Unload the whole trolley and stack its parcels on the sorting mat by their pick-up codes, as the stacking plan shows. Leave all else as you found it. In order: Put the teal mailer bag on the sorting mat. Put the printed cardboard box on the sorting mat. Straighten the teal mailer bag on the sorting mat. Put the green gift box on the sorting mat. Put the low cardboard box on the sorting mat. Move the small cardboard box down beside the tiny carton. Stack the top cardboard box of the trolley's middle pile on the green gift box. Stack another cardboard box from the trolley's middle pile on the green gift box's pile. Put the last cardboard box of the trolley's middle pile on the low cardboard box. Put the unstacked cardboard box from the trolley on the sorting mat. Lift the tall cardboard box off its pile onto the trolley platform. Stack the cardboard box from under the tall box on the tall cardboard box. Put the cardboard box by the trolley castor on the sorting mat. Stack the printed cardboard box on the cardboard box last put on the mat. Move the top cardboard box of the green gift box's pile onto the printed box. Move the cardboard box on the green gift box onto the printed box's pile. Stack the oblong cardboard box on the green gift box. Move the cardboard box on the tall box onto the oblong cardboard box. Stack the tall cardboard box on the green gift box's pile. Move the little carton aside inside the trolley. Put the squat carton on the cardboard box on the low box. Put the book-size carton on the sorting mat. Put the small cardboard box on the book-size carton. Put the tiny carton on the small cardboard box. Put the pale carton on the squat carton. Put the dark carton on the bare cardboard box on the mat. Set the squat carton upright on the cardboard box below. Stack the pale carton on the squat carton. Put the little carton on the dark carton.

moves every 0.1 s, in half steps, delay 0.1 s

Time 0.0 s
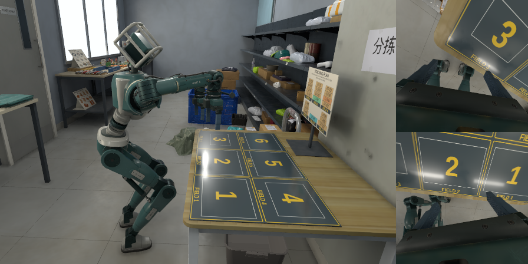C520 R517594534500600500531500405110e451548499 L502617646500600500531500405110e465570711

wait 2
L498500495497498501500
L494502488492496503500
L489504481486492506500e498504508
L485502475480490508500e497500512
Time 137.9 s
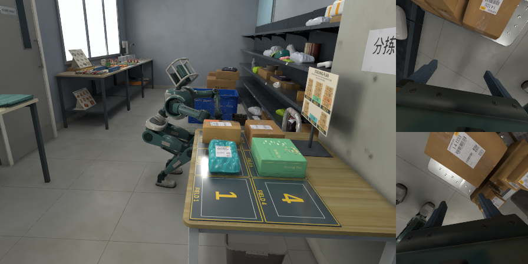C520 R546723752498600497571500430074e510630699 L566713832534593490407532483110e541626904

R440452453 L497434534489494504500
R436452445 L498434532490494502500
R433452441 L499434530490492502500
R433454441 L499436530489492504500
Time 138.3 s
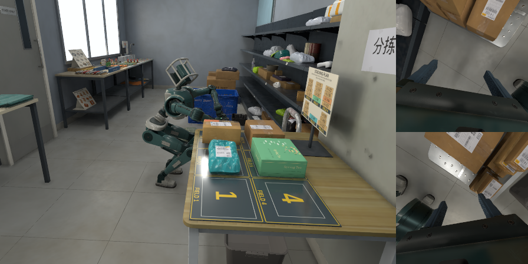C520 R532712740498600497571500430074e493624686 L565698839533593484407529476110e532620916

R434456444 L498440532489494504500
R438464448499498502500 L497448530490496502500e454484540
R450486456 L498472523492496503500
R460512463 L499500520495496502500
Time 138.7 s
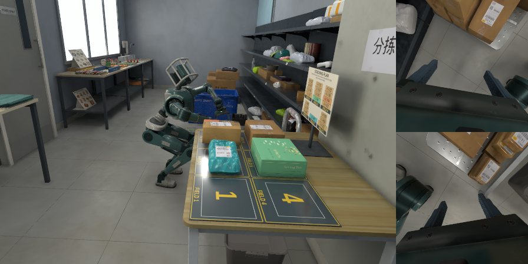C520 R520705730498600497571499430074e476623679 L564688845532592479408525471110e524618924

R474546476 L500540513497496501500
R488570488500500500500 L499568506
R496580494 L499580502
R499574497e517536506 L499576502
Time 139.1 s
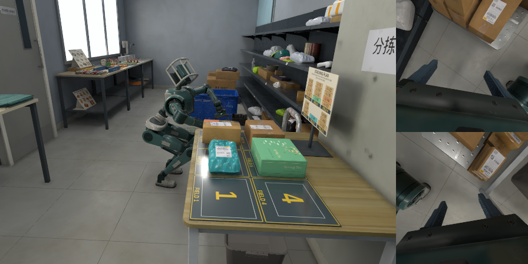C520 R515716725498600497571500430074e470627677 L564698847531592477408524468110e522621926

R500558500 L500560500
R500540500 L500540500
R503518499 L498518499
R500506500 L499506502
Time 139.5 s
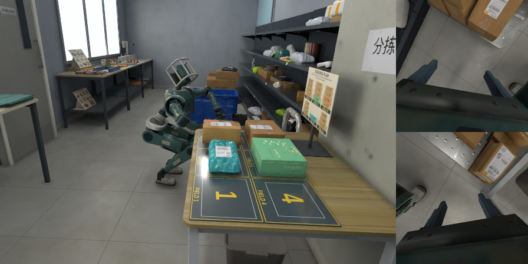C520 R515728725498600497572500430074e474633678 L564709847532592477408524468110e525627924

hold
hold
B500500499
B498502490
B496504474
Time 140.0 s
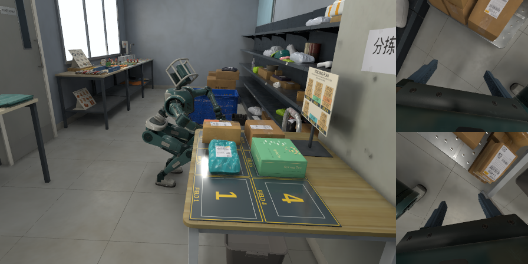C520 R515728725498600497571500430074e472633678 L564709847531592477408524469110e526627923

B493507457
B491510444
B490511438
B490511438
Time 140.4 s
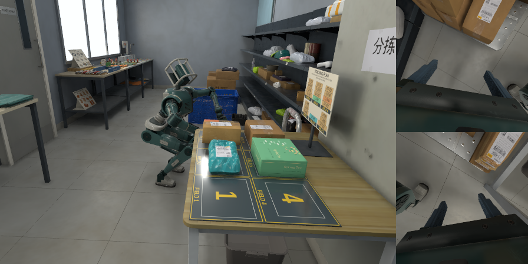C520 R500728721497600497561500421074e448633681 L566709835528592473405524482110e540627915

B491509445
B493507458
B496504476
B500500488
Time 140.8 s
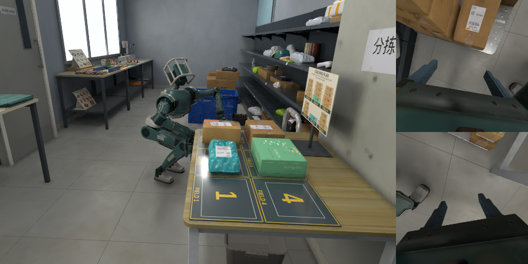C520 R484728719497600498549500413074e431633686 L565709823524592470403524495110e549627907

B506494486
B513486470
B519479453
B524475442
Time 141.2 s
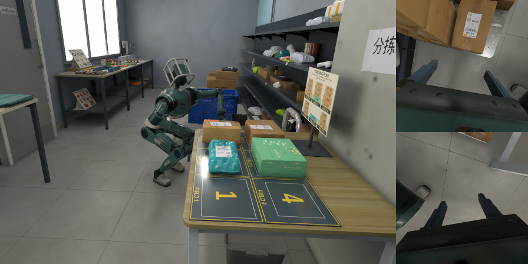C520 R477727712497600498542499409074e419633681 L566709809521592468403524503110e559627890

B525473437
R500500500 B525473438
B521476446
L500500500 B516482459
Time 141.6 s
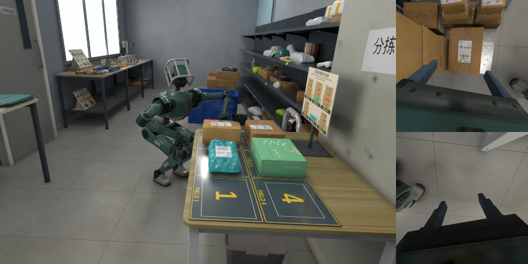C520 R462728695497600499527500404074e403633675 L566709776516592465405524519110e571627862

B509491477
hold
hold
hold
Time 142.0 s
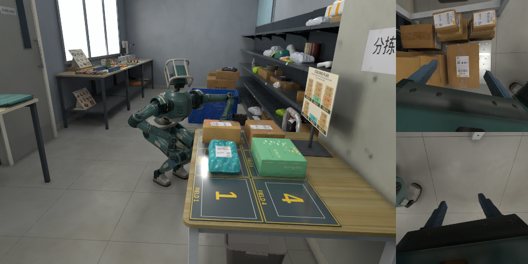C520 R454728687497600499519500402074e393633672 L564709759513592464407524526110e576627845

hold
hold
L500486500
L500468500
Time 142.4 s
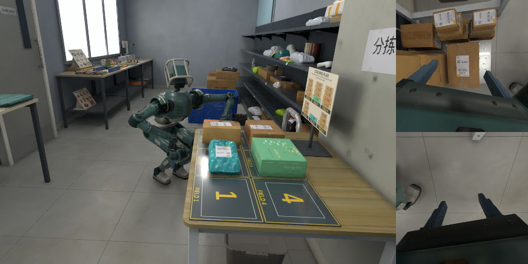C520 R454728687496600499519500402074e394633673 L564709760513592463406524526110e576627845

L504448500
L510436503499500502500
L523428507496496503500
L539430512495494506500
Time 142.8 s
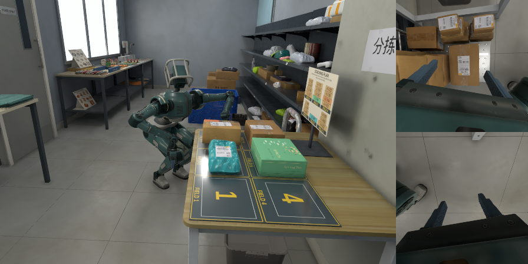C520 R454728687496600499519500402074e393633672 L566697760512592463406523526110e574622852

L558440517493494510500
L575450523490492511500
L584456525489492513500
L585458526489492513500
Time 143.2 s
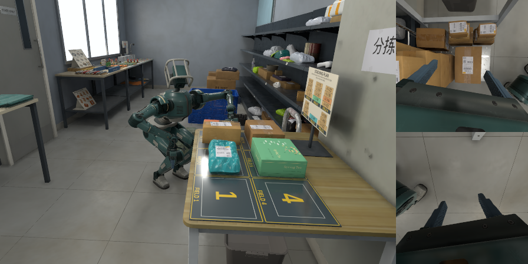C520 R454728687496600499519500402074e393633672 L580684764508590458403518519110e569622862

L587458526488490512500
L589456527488490512500e490496515
L587458526489490513500
L585458526490490511500
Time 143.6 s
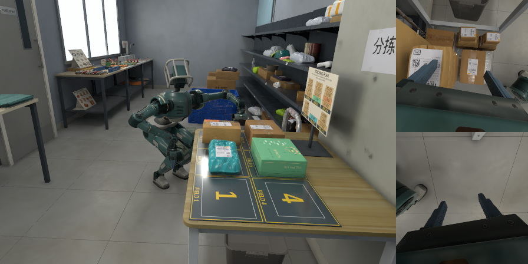C520 R454728687496600499519500402074e393633672 L599675770502587450401509511110e567622866

L577462524490490511500
L566466519491492509500
L550476515493494505500
L535484510496496505500
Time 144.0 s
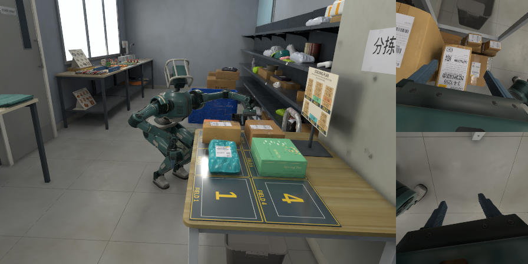C520 R454728687496600499519500402074e393633672 L615667774499583444400502505110e568621864

L518492504
hold
hold
hold
hold
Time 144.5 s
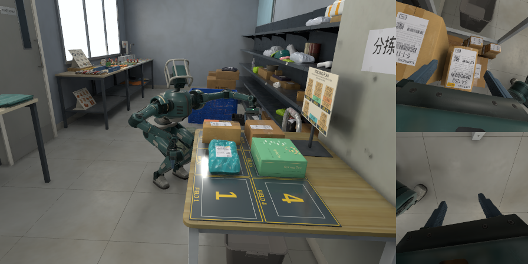C520 R454728687496600499519500402074e393633672 L618665775498582443400500504110e569621863

hold
L501500503
hold
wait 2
L498510490
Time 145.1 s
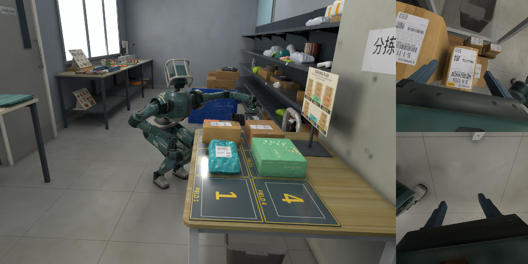C520 R454728687496600499519500402074e393633672 L618665776498582443400500504110e569621863

L496520480
L495534469
L495544460
L495556460e515504469
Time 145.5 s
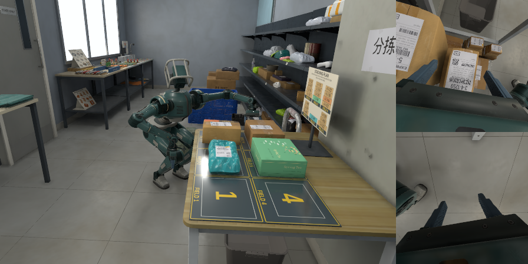C520 R454728687496600499519500402074e393633672 L617672769498582443400500504110e571622859

L496560467e509504476
L499560479e507506481
L500552491
L499540497
